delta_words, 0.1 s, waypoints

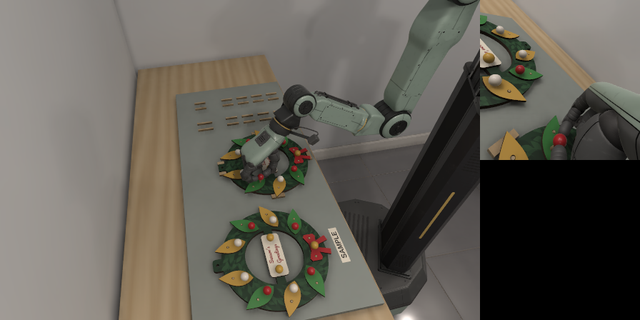R 35 730 623, -3 100 -2, -90 -3 -44, 6, tips 22 37 128, 24 72 130, 8 54 76, -13 51 67. Base. Camera 1636, -2 72 69, 100 3 0

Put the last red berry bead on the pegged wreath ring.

R right 1 down 8 away 2 tipaway 0 close 6t501503499i501497498m500500500r500500500 B499500500
